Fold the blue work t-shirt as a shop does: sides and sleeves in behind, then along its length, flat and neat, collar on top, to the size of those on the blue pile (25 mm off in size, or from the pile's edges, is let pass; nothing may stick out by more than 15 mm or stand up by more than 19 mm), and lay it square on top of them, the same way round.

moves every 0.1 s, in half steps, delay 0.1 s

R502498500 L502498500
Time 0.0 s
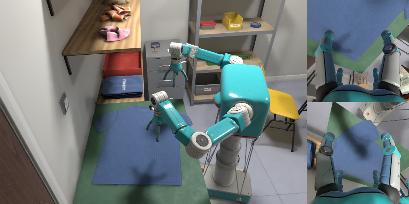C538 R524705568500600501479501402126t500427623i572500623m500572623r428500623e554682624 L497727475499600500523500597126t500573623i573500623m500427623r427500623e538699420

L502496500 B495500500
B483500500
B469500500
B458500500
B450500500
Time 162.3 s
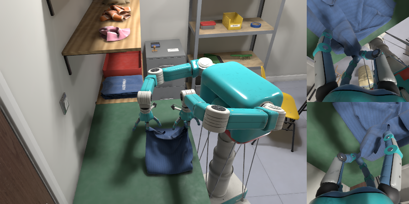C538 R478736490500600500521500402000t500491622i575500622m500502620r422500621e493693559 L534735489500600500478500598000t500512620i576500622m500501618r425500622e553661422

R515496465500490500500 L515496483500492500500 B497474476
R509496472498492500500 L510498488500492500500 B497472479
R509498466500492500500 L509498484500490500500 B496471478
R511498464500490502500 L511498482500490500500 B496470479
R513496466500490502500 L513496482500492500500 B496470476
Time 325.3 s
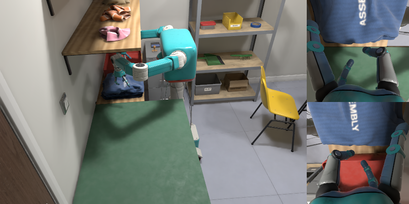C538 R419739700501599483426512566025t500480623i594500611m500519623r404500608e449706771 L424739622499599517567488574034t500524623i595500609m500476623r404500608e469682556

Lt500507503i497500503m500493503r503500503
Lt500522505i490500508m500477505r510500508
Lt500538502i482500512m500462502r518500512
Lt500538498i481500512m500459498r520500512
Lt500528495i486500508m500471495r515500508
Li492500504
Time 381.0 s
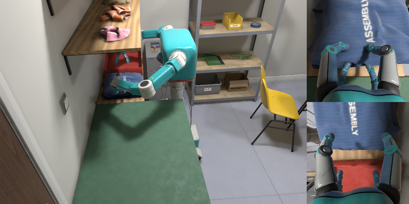C538 R419740701502594466426524562126t500428623i572500623m500572623r428500623e453709778 L420760631496571570568450554055t500534623i535500623m500465623r465500623e478709549

L503496476
L503496474
L503496474
L503496474
L503494478
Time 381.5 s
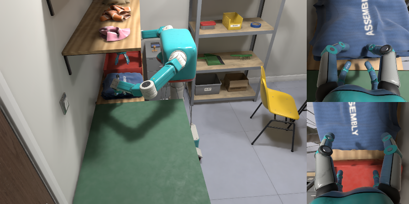C538 R419740701502594466426524562126t500428623i572500623m500572623r428500623e453709778 L420760624496571570568450554055t500534623i535500623m500465623r465500623e480709546

L503490484
L502478490
L502468492
L504468494498502502500
L506472498496500500500
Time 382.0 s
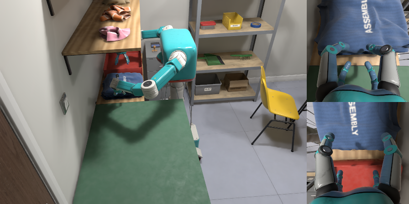C538 R419740701502594466426524562126t500428623i572500623m500572623r428500623e453709778 L420756621496571570568450554055t500534623i535500623m500465623r465500623e482707544

L510476500492500500500
L516480501490500500500
L522482503492500500500
L526482503492500500500
L528482505490500500500
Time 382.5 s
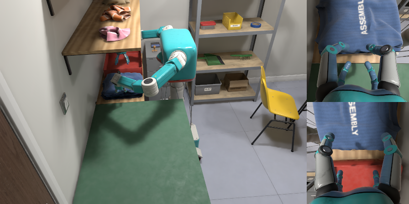C538 R419740701502594466426524562126t500428623i572500623m500572623r428500623e453709778 L424751621496576565568454558055t500534623i535500623m500465623r465500623e483701543

L532484507490500500500
L534486507492500500500
L534490507494502498500
L528494505494502500500
L522496505496500500500
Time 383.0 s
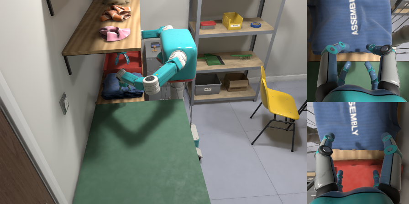C538 R419740700502594466426524562126t500428623i572500623m500572623r428500623e453709778 L432749622497581559568458561055t500534623i535500623m500465623r465500623e485696541

L512496504498500500500
hold
hold
L508496508494500500500t500495500i495500500m500505500r505500500
L515494517488500500500
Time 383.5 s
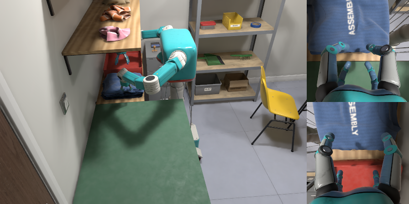C538 R419740700502594466426524562126t500428623i572500623m500572623r428500623e453709778 L434749623497582557568460562055t500534623i535500623m500466623r465500623e486695540

L521494523482500497500i495500500m500505500r505500500e477476513
Re500496502 L525496527478500497500t500497499i495500499m500506498r506500498e469478521
L527496529474500497500t500490497i486500495m500515495r515500495
L531496533472500499500t500498500i496500499m500504499r504500499
L533498533470500499500t500494498i491500497m500509497r509500497
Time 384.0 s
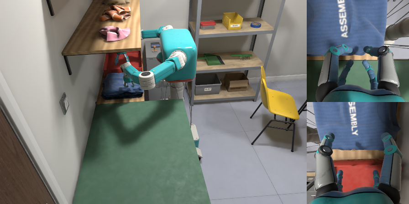C538 R419740700502594466426524562126t500428623i572500623m500572623r428500623e453708778 L441749629498592539567472569033t500524621i523500621m500478621r477500621e479691545

L529496531470500497500t500505502i507500503m500492503r493500503
L531500531472500497500
L533506531474500499500
L533512529474500499500i503500501
L531518527474500499500m500499500
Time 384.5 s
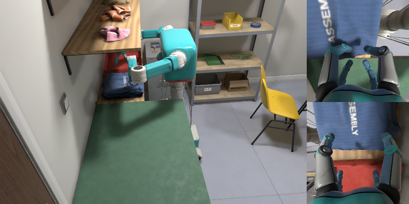C538 R419740701502594466426524562126t500428623i572500623m500572623r428500623e453708778 L449751637499599513567491574043t500528623i528500623m500472623r473500623e466688558

L521522517480500499500r499500500
L512524508488500500500
L506522502494500500500
L504518500
L502508500
